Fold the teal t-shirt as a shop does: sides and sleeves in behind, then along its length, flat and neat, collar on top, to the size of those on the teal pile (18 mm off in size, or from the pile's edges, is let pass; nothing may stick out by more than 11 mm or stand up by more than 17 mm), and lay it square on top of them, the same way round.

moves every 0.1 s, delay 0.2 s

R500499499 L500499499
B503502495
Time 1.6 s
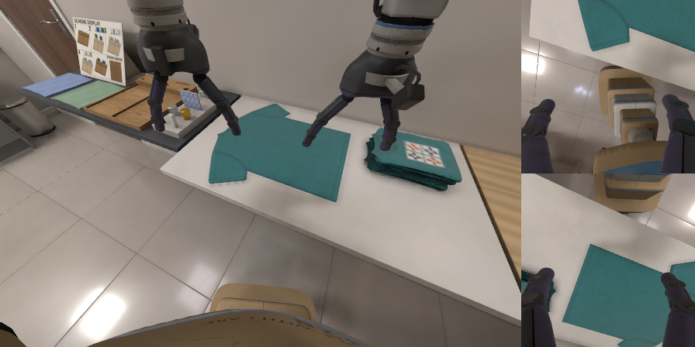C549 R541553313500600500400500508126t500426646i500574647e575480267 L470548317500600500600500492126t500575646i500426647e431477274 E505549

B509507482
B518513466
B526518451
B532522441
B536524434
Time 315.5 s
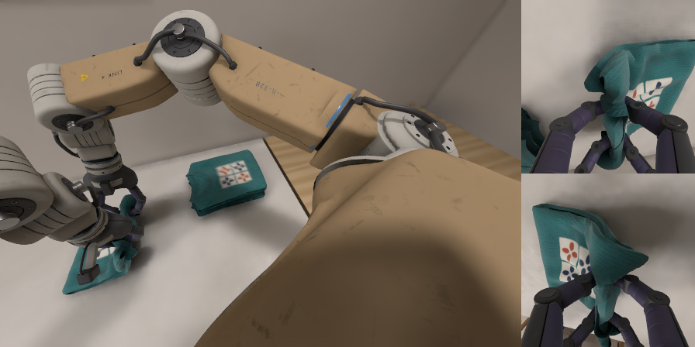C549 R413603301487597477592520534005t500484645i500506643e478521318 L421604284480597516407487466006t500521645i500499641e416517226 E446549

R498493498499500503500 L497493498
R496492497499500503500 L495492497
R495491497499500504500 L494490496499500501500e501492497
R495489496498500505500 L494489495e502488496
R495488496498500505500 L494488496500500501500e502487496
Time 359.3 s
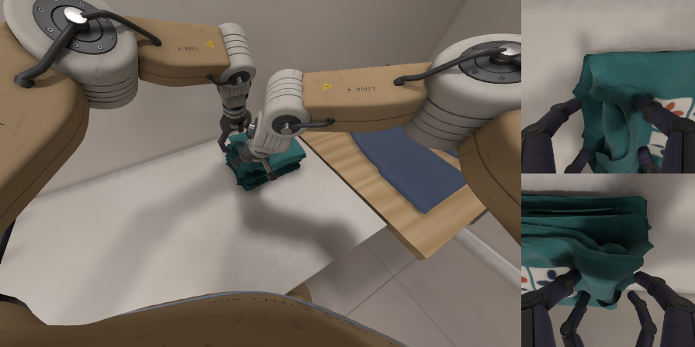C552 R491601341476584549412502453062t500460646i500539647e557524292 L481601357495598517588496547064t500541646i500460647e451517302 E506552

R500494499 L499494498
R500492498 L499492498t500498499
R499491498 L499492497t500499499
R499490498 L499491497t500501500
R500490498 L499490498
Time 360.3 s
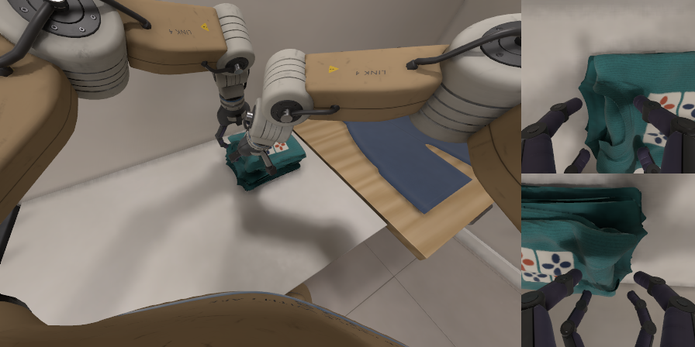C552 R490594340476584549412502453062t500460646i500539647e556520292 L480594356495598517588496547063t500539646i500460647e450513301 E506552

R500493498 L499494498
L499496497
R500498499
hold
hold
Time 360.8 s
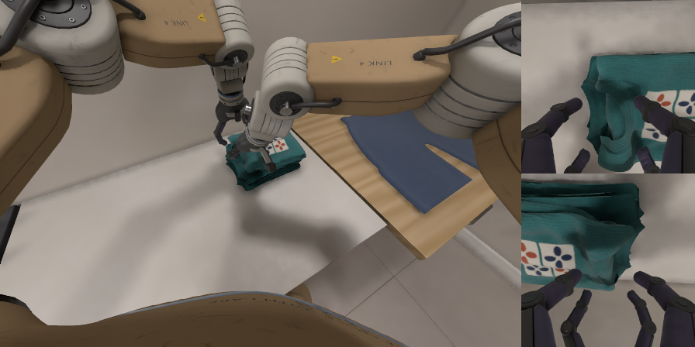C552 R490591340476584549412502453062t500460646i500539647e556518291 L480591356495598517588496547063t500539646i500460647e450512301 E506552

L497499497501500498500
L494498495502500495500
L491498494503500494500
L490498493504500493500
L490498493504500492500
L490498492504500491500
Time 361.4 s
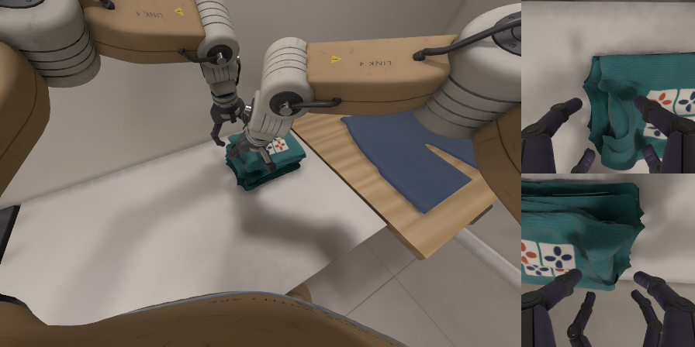C552 R490591340476584549412502453062t500460646i500539647e556519291 L478591355501598520588490547062t500539646i500460647e440509302 E506552

L490499492504500490500
L488500492505500490500
L488502491505500490500
L488502490505500490500
L489502490505501490500
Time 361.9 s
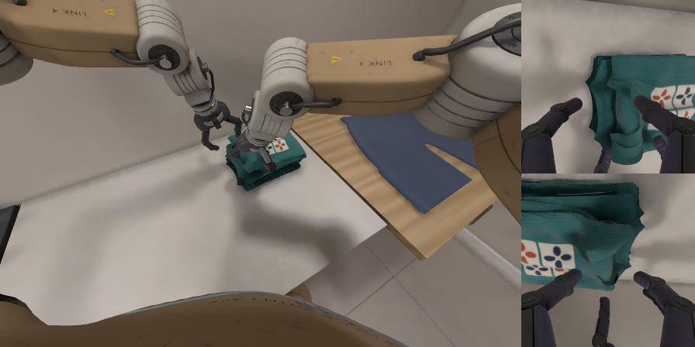C552 R490591340476584549412502453062t500460646i500539647e556519291 L472591352517594529584471545062t500539646i500460647e418510302 E506552

L489503491505501490500
L489505491505500490500
L490505491505500490500
L491505491505500490500
L492505492505500491500
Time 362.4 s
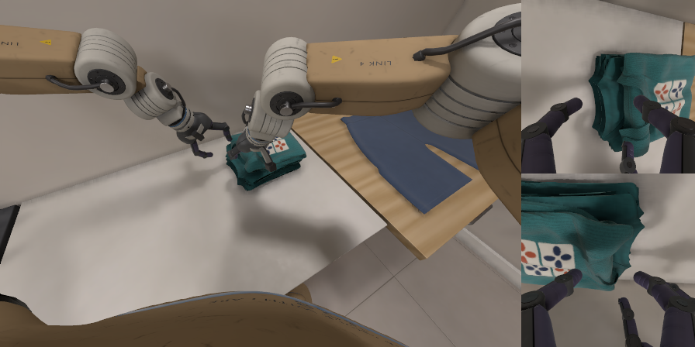C552 R490591340476584549412502453062t500460646i500539647e557519291 L466594348534586538577451541062t500539646i500460647e397516297 E506552

L493505493504500492500
L494505493504500492500
L495505494504500493500
L496503495503500495500
L498501496
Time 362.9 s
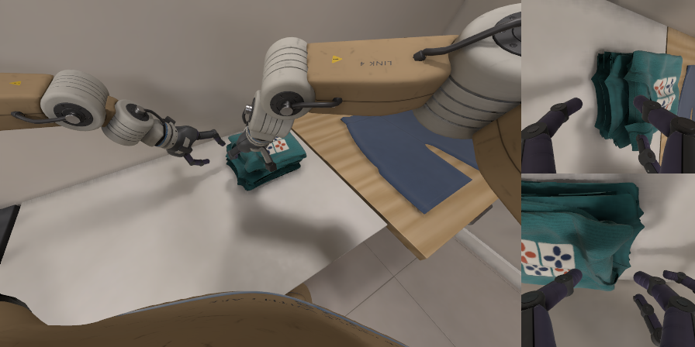C552 R490591340476584549412502453062t500460646i500539647e557519291 L462597344548576545568436536062t500539646i500460647e382526289 E506552

hold
L501499499500500499500
hold
hold
hold
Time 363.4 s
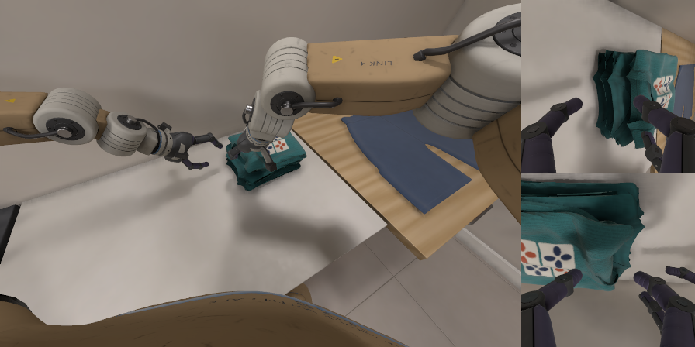C552 R490591341476584549412502453062t500460646i500539647e557519291 L461598343551572547564432535062t500539646i500460647e379529286 E506552

L501498499
hold
L502497500
hold
L501498499
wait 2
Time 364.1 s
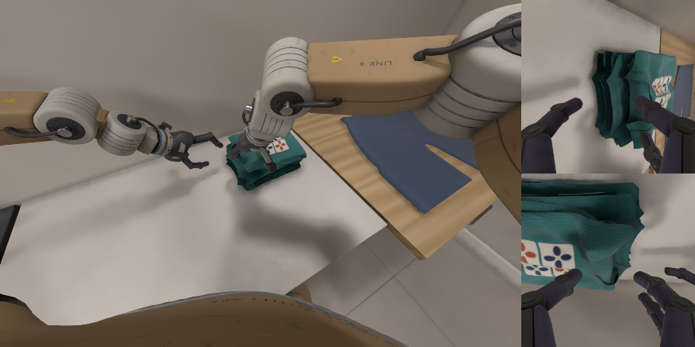C552 R490591341476584549412502453062t500460646i500539647e557519291 L461598343551572547564432535062t500539646i500460647e379529286 E506552

R502497496501500501500t500488500i500512500
R504496493502500502500t500486500i500514500
R505495491503500502500
R505496489504500502500
R505496489504500502500
R505496488504500503500e508496500
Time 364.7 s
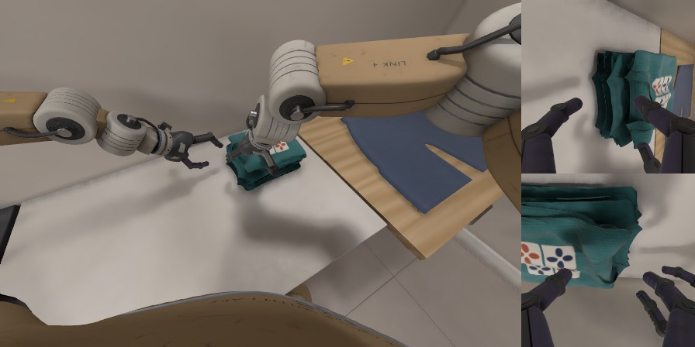C552 R491590338474582551412502453088t500447646i500552647e560518292 L461598343551572547564432535062t500539646i500460647e379529286 E506552

R505496487505500503500
R505496486505500503500
R505498485505500503500
R506499484505500503500
R505501484505500503500
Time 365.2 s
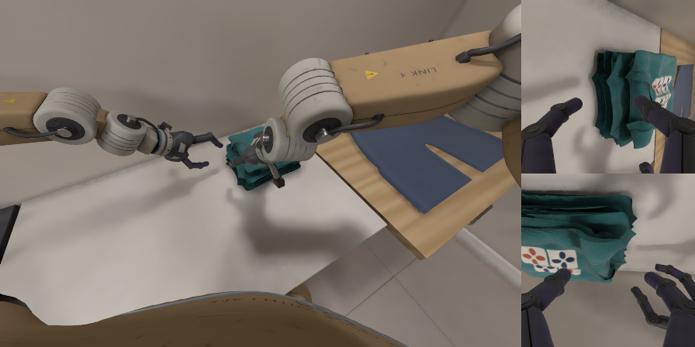C552 R494589332470575558412501453090t500446646i500553647e564516292 L461598344552572547564432535062t500539646i500460647e379529286 E506552

R505502484506500503500
R504505485506500503500
R503507485505500503500
R502509486505500503500
R502511488506500503500
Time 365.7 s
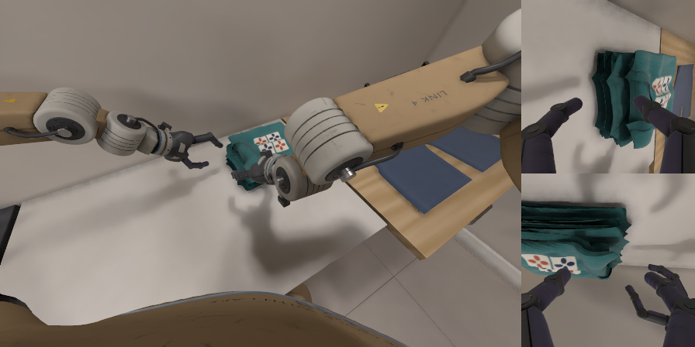C552 R496591324466567566412501453090t500446646i500553647e565518292 L461598344551572547564432535062t500539646i500460647e379529286 E506552

R502511490506500503500
R501511492505500503500
R500511493505500503500
R500511494504500503500
R500510495504500502500
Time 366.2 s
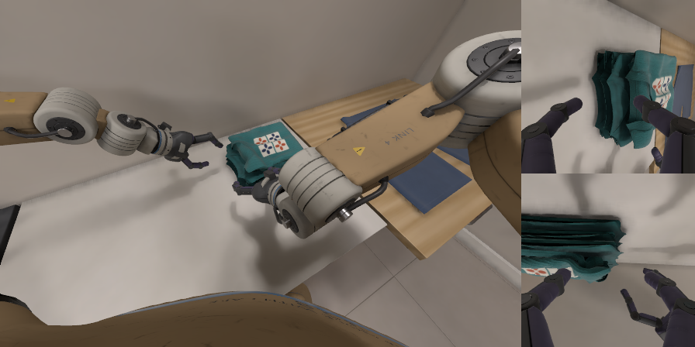C552 R496597320462558572412501453090t500446646i500553647e560524293 L461598344551572547564432535062t500539646i500460647e379529286 E506552

R500509496504500502500
R500507496504500502500e492509500
R500505496503500502500
R500503497
hold
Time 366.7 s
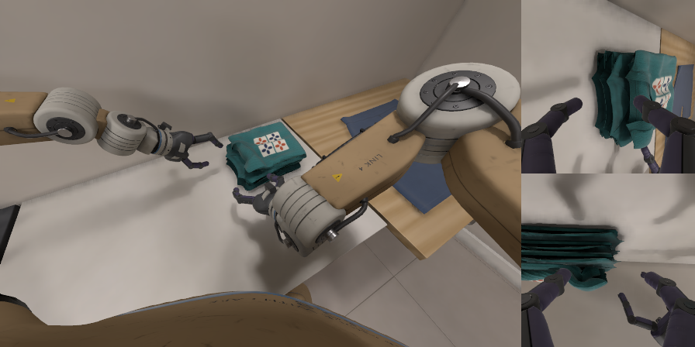C552 R495602318459551575412500452090t500446646i500553647e556531293 L461598344551572547564432535062t500539646i500460647e379529286 E506552

hold
hold
R499499499
R498499500501500500500
R497499501
R497500501501500501500e504503501
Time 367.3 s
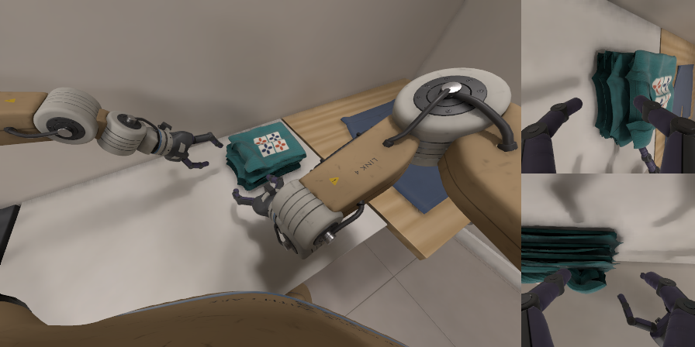C552 R495603318459551576412500452090t500446646i500553647e555532293 L461598344551572547564432535062t500539646i500460647e379529286 E506552

R496500501e506505501
R496500501e505503501
R496499501501500500500e502502500
R496500502501500501500e502501500
R495500502501500501500e501500500
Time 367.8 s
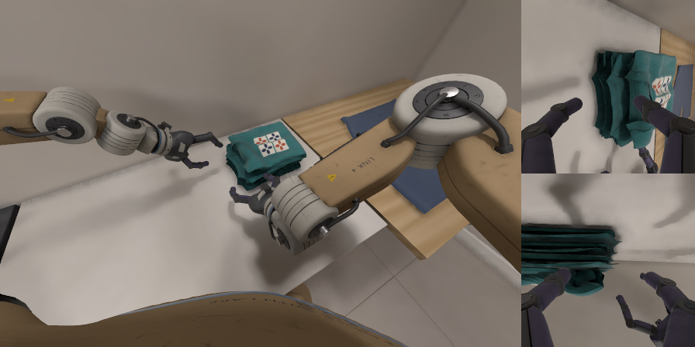C552 R492604320459549577412500453090t500446646i500553647e557534294 L461598344551572547564432535062t500539646i500460647e379529286 E506552

R496499503501500501500e502498500
R496499503501500501500e500496500
R496500504e500497499
R495499504501500500500e498498500
R495499505501500501500t500501500e499497501
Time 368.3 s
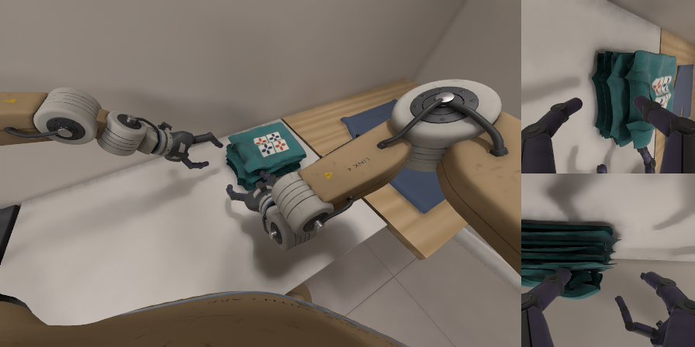C552 R490605323459547578412500453090t500446646i500553647e557535294 L461598344551572547564432535062t500539646i500460647e379529286 E506552

R495499505501499501500e500495499
R496498505501499501500e500494500
R495498505501500501500e496496499
R494498505501500501500e496498499
R494498504501500501500e498500501
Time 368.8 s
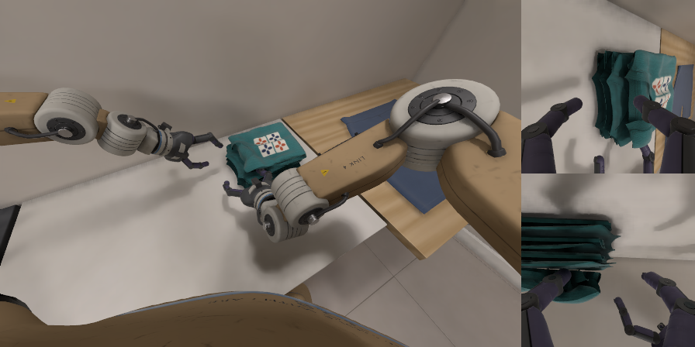C552 R487605327458546579412501453090t500447646i500553647e557535294 L461598344551572547564432535062t500539646i500460647e379529286 E506552

R495498503501500501500e498500501
R495499502e498502500
R495499501501499501500e500502500
R495499500e500503500
R494498500501500501500e498504500
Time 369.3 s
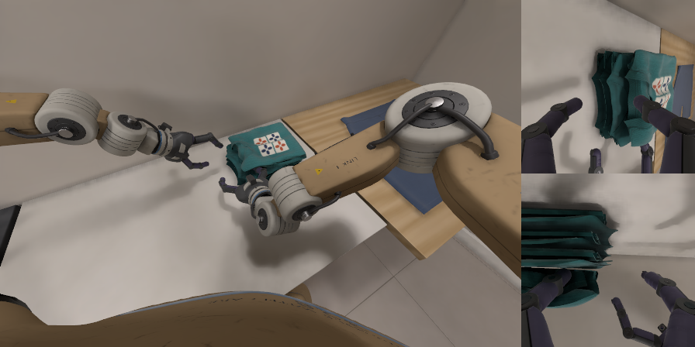C552 R483605330458544579412500453090t500446646i500553647e556536294 L461598344551572547564432535062t500539646i500460647e379529286 E506552

R494498499e498505500
R495498498e499505500
R496498497
R497498498501500501500
R498498498
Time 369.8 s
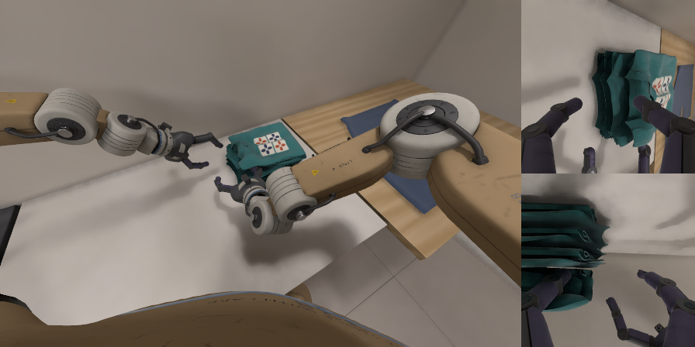C552 R480605330457543580412500453090t500446646i500553647e556540293 L461598344551572547564432535062t500539646i500460647e379529286 E506552

hold
hold
hold
hold
L503495499499501502500t500495500i500505500
L505492500498501504500
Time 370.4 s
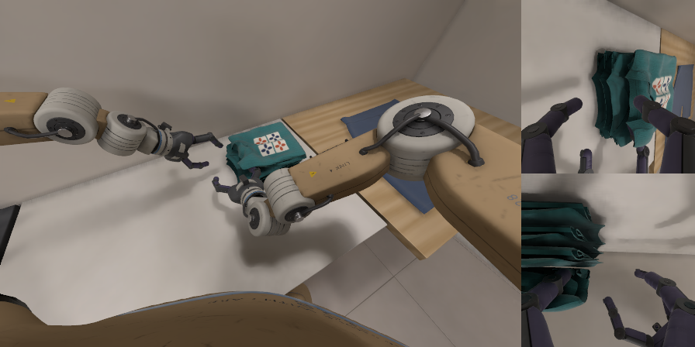C552 R479605330457542580412500453090t500446646i500553647e555540293 L461598344551572547564432535062t500539646i500460647e379529286 E506552

L507490501497500505500t500495500i500505500
L508489501496500506500t500495500i500505500
L509488502495500506500t500495500i500505500
L511488502495500507500t500495500i500505500
L512489501495500508500t500494500i500505500
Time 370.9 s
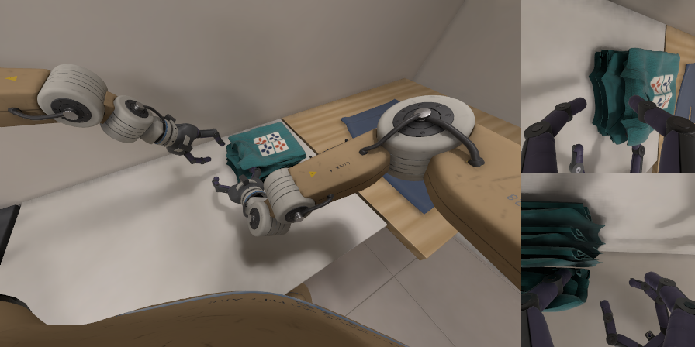C552 R479605330457542580412500453090t500446646i500553647e555540293 L464594344546578542570439538050t500532646i500466647e384524290 E506552

L514489501494501508500t500494500i500506500
L515490501494501508500t500494500i500506500
L516491501494500508500t500494500i500506500
L518491501494500508500t500494500i500506500
L519492501494501509500t500494500i500506500
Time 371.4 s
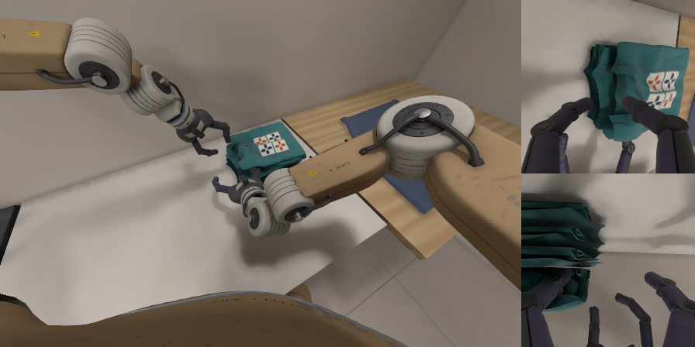C552 R479605330457542580412500453090t500447646i500553647e555540293 L470590345535588533577453543033t500524646i500474647e398515297 E506552

L519493501494501509500t500494500i500506500
L518495500494501509500t500494500i500506500
L518496500495501508500t500494500i500506500
L518497500495500508500t500494500i500506500
L518499499495500508500t500494500i500506500
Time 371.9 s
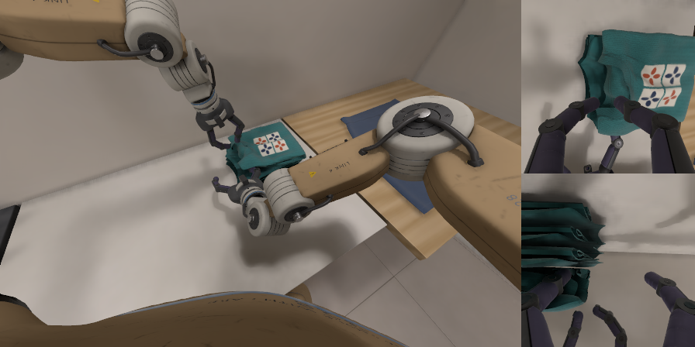C552 R479605330457542580412500453090t500447646i500553647e555540293 L479587346521595522584471546015t500514646i500483647e418508301 E506552

L517500499494501508500t500494500i500506500
L515502499495501508500t500495500i500506500
L514504499496500507500i500506500
L512506498496500506500t500498499i500503499
Rt500499501 L509506498496500506500t500492496i500513494
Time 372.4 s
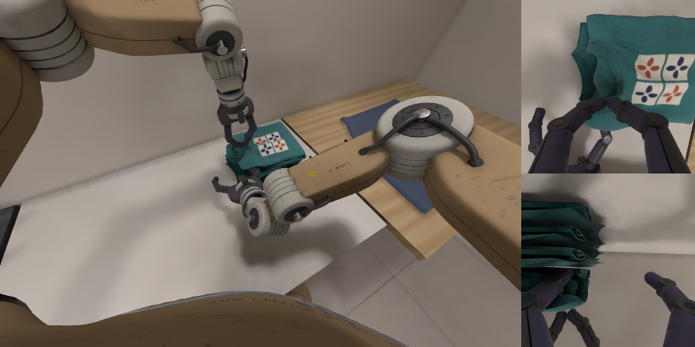C552 R478605330457542580412500453089t500447646i500553647e554540293 L487588346507599511587489547000t500506647i500491647e441508301 E506552

L506507498497500505500t500489495i500516492
Rt500499500 L504506498498500504500t500496498i500506497
L501507498
L499509497t500498499i500505498
L498511497t500492497i500511495
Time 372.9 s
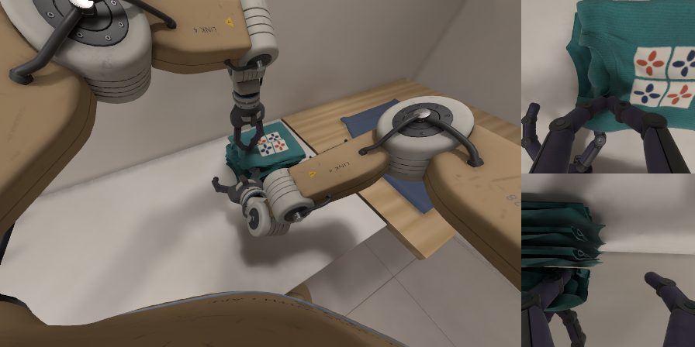C552 R478605330457542580412500453090t500446647i500553647e554540293 L491592346498600505588500548000t500505646i500492647e459513298 E506552

L498511497500500500500t500482491i500525486
Rt500501500 L497511497t500474484i500537475
L497511497t500475484
L498510497i500537475
L498510497
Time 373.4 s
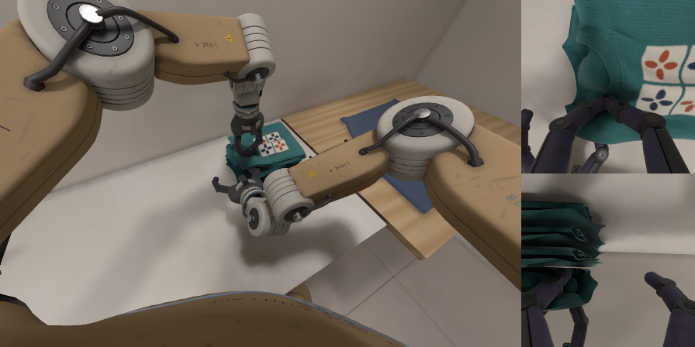C552 R478605330457542580412500453090t500446646i500553647e554540293 L490598345498600504588500548000t500503645i500493646e458516300 E506552

L498508497
L498506497
L498505497
L498505498
hold
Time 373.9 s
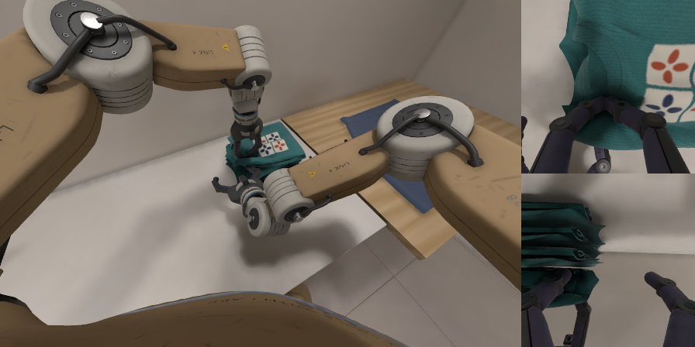C552 R478605330457542580412500453090t500447646i500553647e554540293 L490602345498600505588499548000t500503645i500493646e456518301 E506552

hold
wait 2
Le501501500
hold
Rt500500499 L499503497e502496498
L499500497e503497498
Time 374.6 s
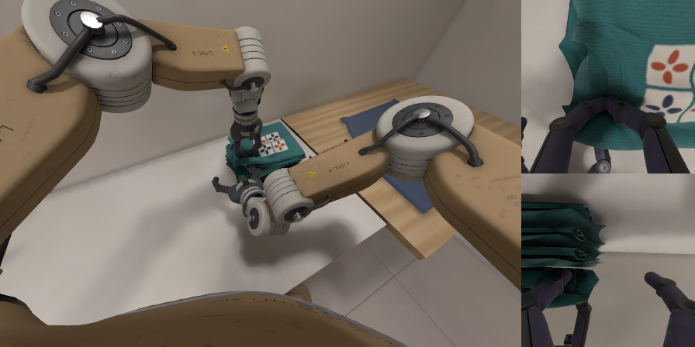C552 R478605330457542580412500453089t500447646i500553647e554540293 L490602346498600505588499548000t500502645i500493646e456518301 E506552

L498495498e502500499
Rt500499500 L498491499
L498487500
L498485501
L498484503
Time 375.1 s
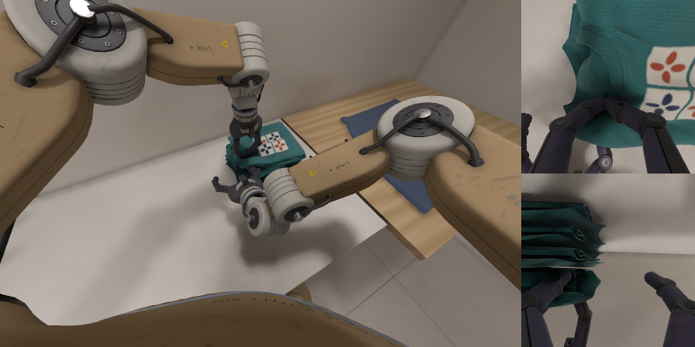C552 R478605330457542580412500453089t500447645i500553647e554540293 L489599345498600504588500548000t500502645i500493646e456515300 E506552

L497485505
L496487506
L496489507
L496491507t500477485
L496493506
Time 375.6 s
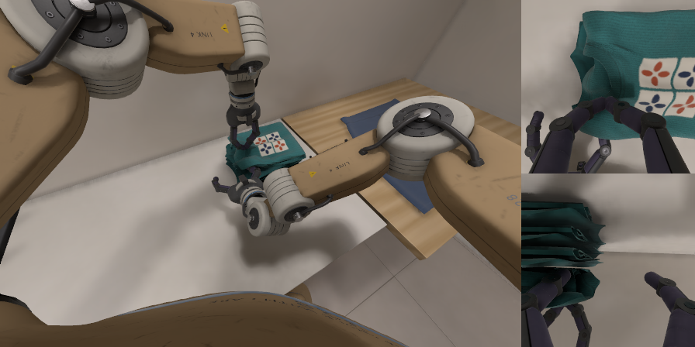C552 R478605330457542580412500453090t500446645i500553647e554540293 L488592349498600504588500548000t500502645i500493646e458512299 E506552

L497495504
Lt500481488i500531480
Lt500488492i500522487
L500499498t500494496i500513494
Lt500501499i500503499
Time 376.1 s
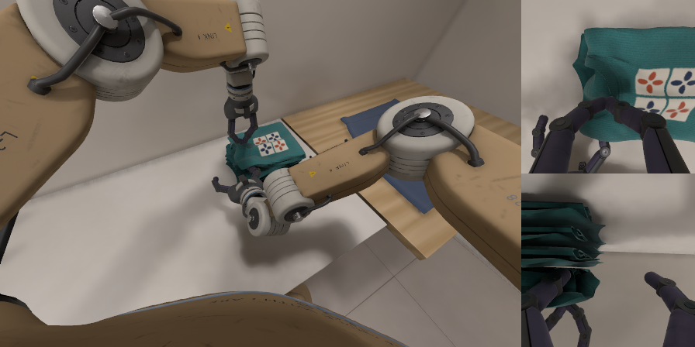C552 R478605330457542580412500453090t500446645i500553647e554540293 L487590352498600504588500547000t500503645i500493646e460513298 E506552

Li500502499
Lt500500499
hold
L498500497
Lt500498499
L498499497
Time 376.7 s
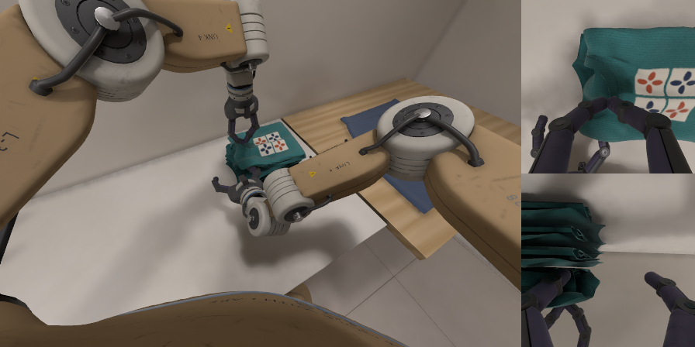C552 R478605330457542580412500453090t500446645i500553647e554540293 L487590352498600504588500547000t500507645i500493646e461514298 E506552

hold
hold
hold
R498498498 L500501500502500501500
R497498497 L500503502504500502500
R496499497 L500505501504500502500
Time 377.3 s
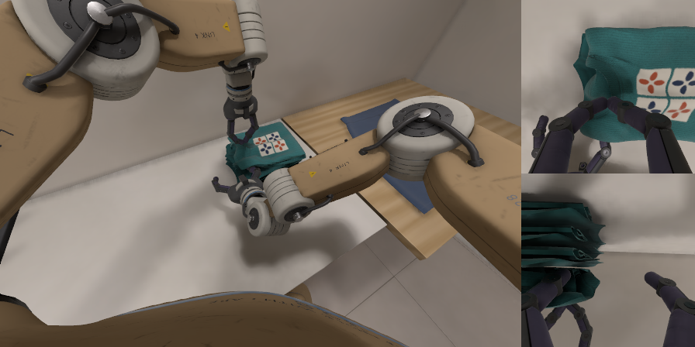C552 R478605330457542580412500453090t500446645i500553647e554540293 L486590352498600504588500547000t500507645i500493646e460513298 E506552

R495498497 L499507499504500502500
R495498496 L498510498
R495498496 L498513497
R494498495 L498514497t500497499
R493498495e498506499 L498512497t500492497i500509496
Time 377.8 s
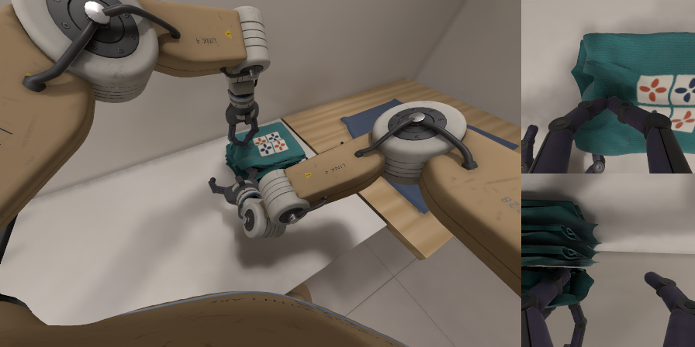C552 R476605328457542580412500453090t500446645i500553647e553542293 L486594353494599511588500548000t500507645i500493646e459514299 E506552

R493498494e499508499 L498511497t500482492i500523487
R494499494e499507499 L498509497t500475485i500535476
R493499494 L499506498t500476485i500535476e500510503
R493498493 L499504498t500476485e503513502
R494498493
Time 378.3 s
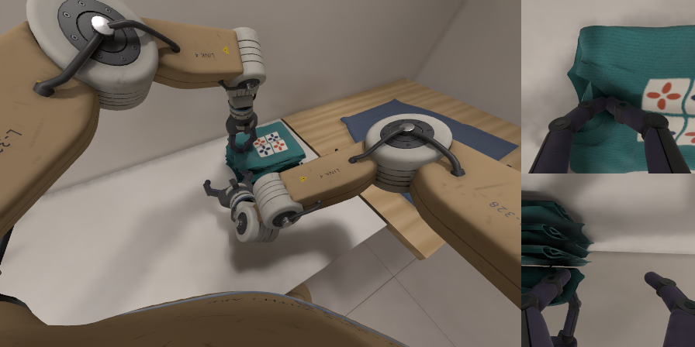C552 R473605326457542580412500453090t500446645i500553647e552546292 L485601353495599511588500547000t500503644i500493646e457517300 E506552

R495498493 Lt500477486
R496498492 L499496497t500476486i500537475
R497497492 L499491497
R499496491 L499485498
R500496491 L499482499
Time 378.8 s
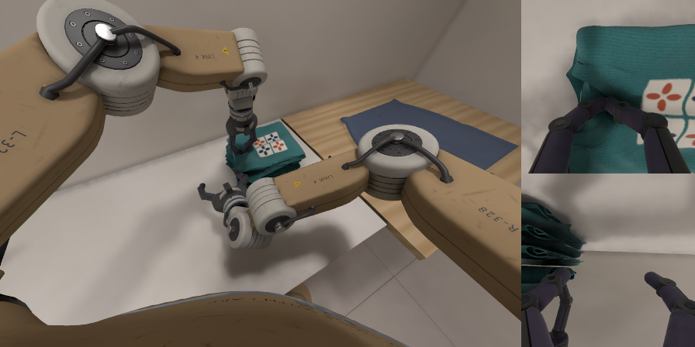C552 R469605323457542580412500453090t500446645i500553647e550550291 L485602353495599511588500547000t500502644i500493646e457519301 E506552

R500496492 L499485501501500501500
R501496492 L498489504
R502495492 L497491507502500501500
R502496493 L497492509503500501500
R502496493 L497496508t500477485
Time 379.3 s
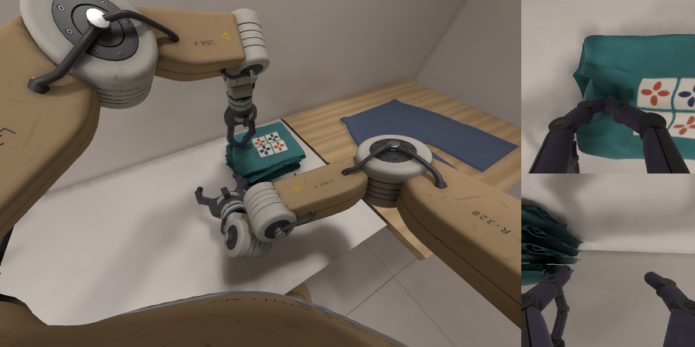C552 R469603319457542580412500453090t500446645i500553647e551554290 L484595354494599511588500547000t500502645i500492646e459516300 E506552

R502496493 L497501506502500501500
R502496494 L497507502t500483489i500530482
R502497495 L497512498t500490494i500521489
R501498496 L497513497t500496497i500511495
L497512497t500501499i500503498
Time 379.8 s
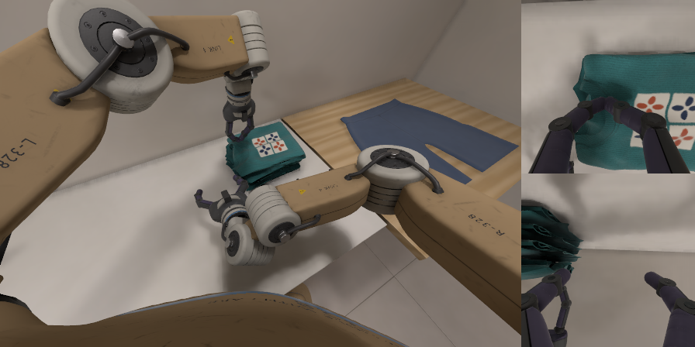C552 R470602316457542580412500453090t500446645i500553647e552558289 L483595359492599515588500547000t500502645i500492646e461518299 E506552

L498510497t500490494i500516491
L499509497t500480488i500529481
L499506497t500476485i500535476
L499504497
Lt500477486
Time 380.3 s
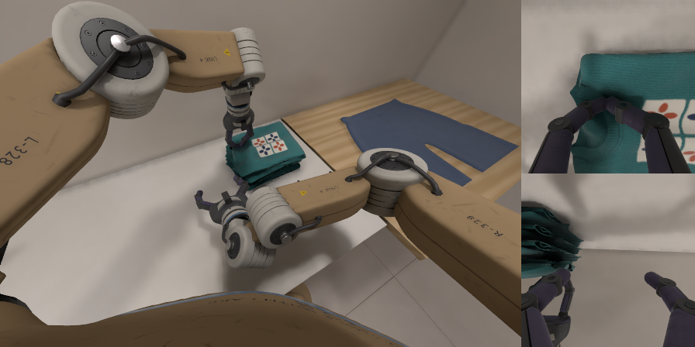C552 R470602315457542580412500453090t500446645i500553647e552559289 L482601358492599515588500547000t500503644i500493645e458521301 E506552

hold
Li500536476
Lt500476486
hold
Li500537476
Lt500477486
L498498497
L498493497
L499487498i500537475
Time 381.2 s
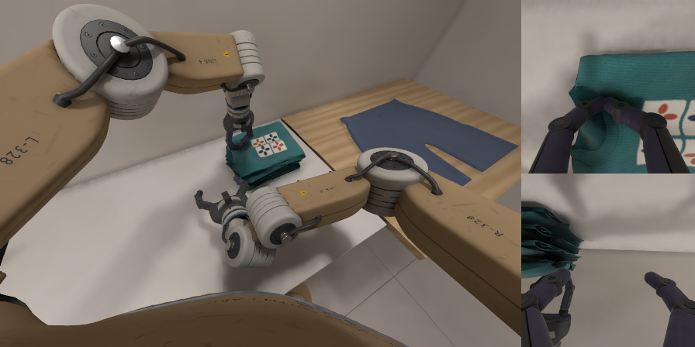C552 R470602316457542580412500453090t500446645i500553647e552559289 L482602359492599515588499547000t500502644i500492646e458521301 E506552

L500482497
L500479497
L499479498
L499482498
L499485497
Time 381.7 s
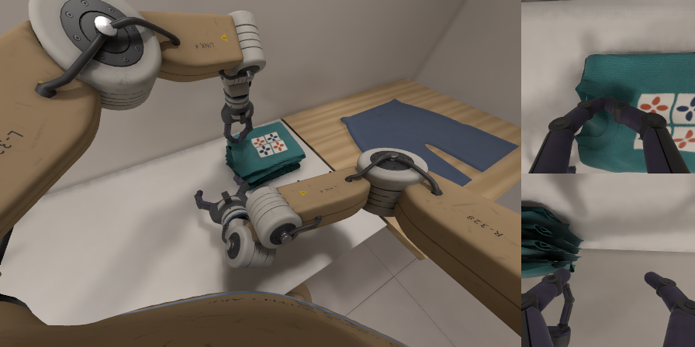C552 R470601315457542580412500453090t500446645i500553647e552559289 L482594358492599515588499547000t500502644i500492646e458517300 E506552

L500491497t500478486
L500496498
hold
Lt500483490i500530482
L500499496t500490494i500521489
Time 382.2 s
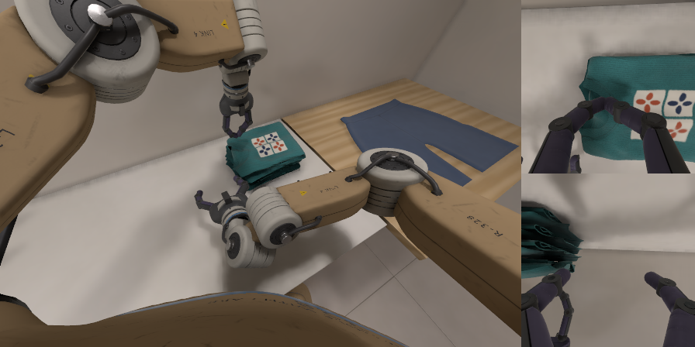C552 R470602315457542580412500453090t500446645i500553647e552559289 L482589358492599515588500547000t500502644i500492646e459514298 E506552

L505499490t500496497i500511494
L510499483501500500500t500502500i500503499
L514499477502500499500t500501499
L517499473502500499500
L518500472502500499500
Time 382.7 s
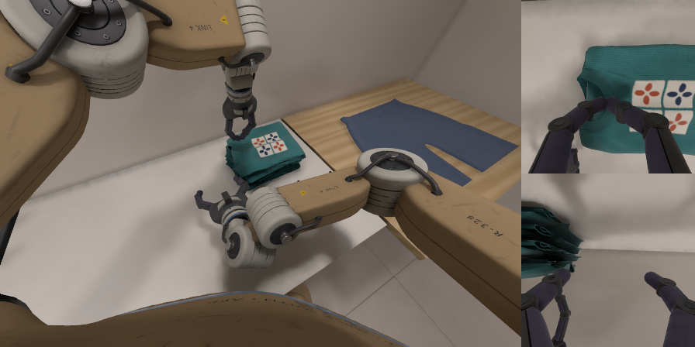C552 R470602315457542580412500453090t500446645i500553647e552559289 L485589354492598516588499547000t500505645i500492646e458512298 E506552

L518502472502500499500
L515503476501500498500
L512503480
L506502488
L502500495500500500500
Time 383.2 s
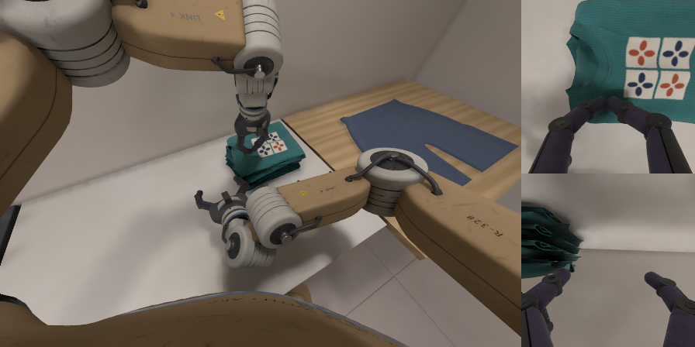C552 R470602315457542580412500453090t500446645i500553647e552559289 L494591341495598520588495547000t500506645i500492646e454508298 E506552

L500499498
hold
L500500498
L500505497
L500510495
L500513494
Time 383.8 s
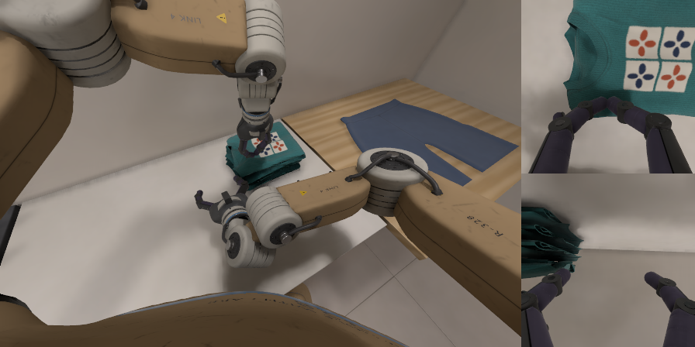C552 R470602315457542580412500453090t500446645i500553647e552559289 L495591339495598520588495547000t500506645i500492646e454508298 E506552

L501515495t500498500
L500514496
L500512496t500492498i500510496
L500508497t500483491i500524486
L500505498t500475485i500535476
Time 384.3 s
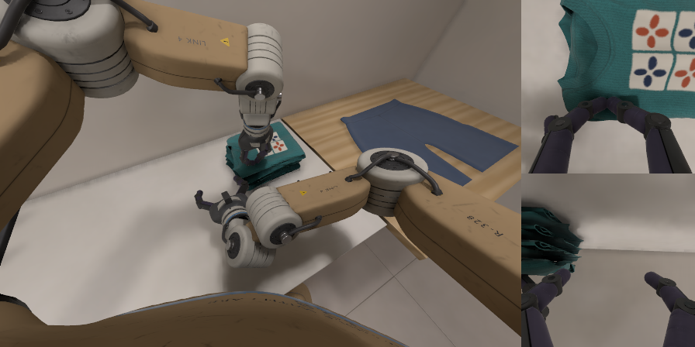C552 R470602315457542580412500453090t500446645i500553647e552559289 L495599337495598520588495547000t500506645i500492646e454512300 E506552

Lt500475484i500535475
Lt500476485
L500495499
L500491498i500536476
L500486499t500476486
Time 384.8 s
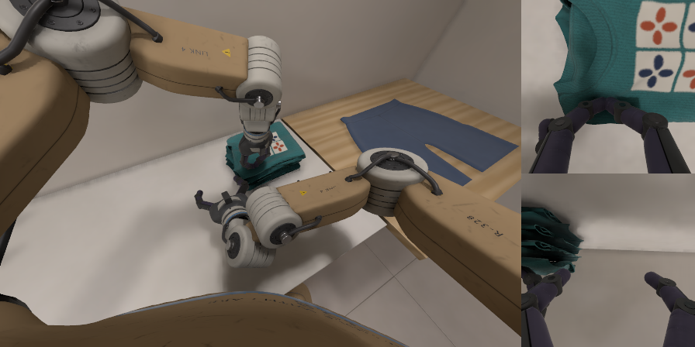C552 R470602315457542580412500453090t500446645i500553647e552559289 L495602337495598520588495547000t500503644i500493646e454514301 E506552

L501483501
L504483505501500498500
L507487510502500496500t500476485i500537475
L510490516503500495500
L512493521504500494500
